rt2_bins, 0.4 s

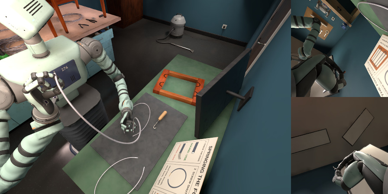R 396 -95 613, 43 74 52, -14 -52 85, 0, tips 15 32 91, 16 43 92, 6 38 52. L 489 55 203, 98 -13 17, 18 93 -31, 0, tips 15 -32 91, 16 -42 92, 6 -38 53. Base. Camera 720 -182 834, -37 54 -76, 82 58 1

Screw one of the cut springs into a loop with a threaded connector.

0 131 122 129 123 128 127 254 128 128 128 128 128 128 128 128 128 137 143 142 141 80 139 253 128 128 128 128 128 128 128 128 128 128 128 128
